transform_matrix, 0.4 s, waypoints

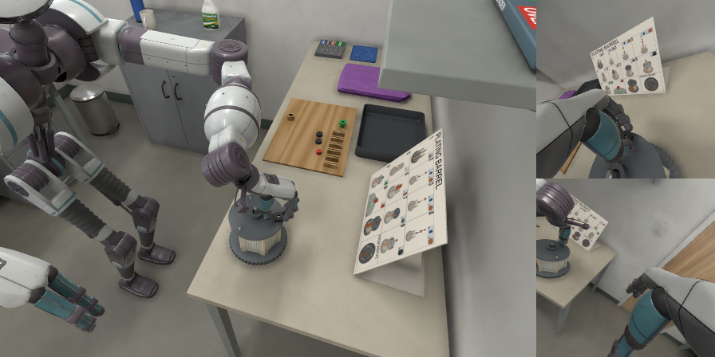R 515 -497 339, 0 0 -100, 100 0 0, 119, tips 21 -14 152, 30 130 154, 6 130 155. L 795 -97 153, 0 1 -100, -80 -60 -1, 17, tips 22 -40 153, 34 -77 155, 9 -77 154. Base. Camera 915 -585 844, -20 65 -73, 96 27 -2
right matrix: 0.000 1.000 0.000 0.515 1.000 0.000 0.001 -0.497 0.001 0.000 -1.000 0.339; gripper: 0.119; thumb: 0.021 -0.014 0.152; index: 0.030 0.130 0.154; middle: 0.006 0.130 0.155
left matrix: 0.602 -0.799 0.003 0.795 -0.799 -0.602 0.006 -0.097 -0.003 -0.006 -1.000 0.153; gripper: 0.017; thumb: 0.022 -0.040 0.153; index: 0.034 -0.077 0.155; middle: 0.009 -0.077 0.154
base: 0.000 0.000 0.000

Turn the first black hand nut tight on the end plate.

right matrix: -0.001 1.000 0.000 0.515 1.000 0.001 0.000 -0.496 0.000 0.000 -1.000 0.340
left matrix: 0.006 -1.000 -0.002 0.795 -1.000 -0.006 0.000 -0.095 0.000 0.002 -1.000 0.153; gripper: 0.001; thumb: 0.025 -0.073 0.140; index: 0.031 -0.060 0.149; middle: 0.008 -0.061 0.148
